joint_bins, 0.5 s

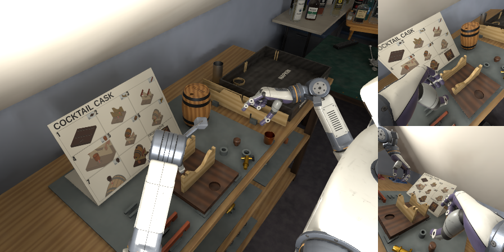R joints -2 26 35 123 88 -78 -22, 445 -306 1010, 34 55 -76, 74 34 58, 46, tips 15 5 125, 15 88 125, 6 44 74, -10 41 66, -21 39 60. L joints 50 24 -39 118 49 -97 52, 499 35 1014, -16 -28 -95, -96 26 8, 28, tips 15 -25 124, 21 -68 125, 4 -68 126, -13 -69 122, -28 -71 109. Torso joints 691. Camera 118 442 1653, 48 -58 -66, -77 -63 0

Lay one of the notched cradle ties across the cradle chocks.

128 128 128 128 128 128 127 122 128 128 128 128 128 128 128 128 128 128 128 128 128 128 128 165 155 65 147 113 108 148 74 128 128 128 128 128 128 128 128 128 128 128 128 128 128 128 129
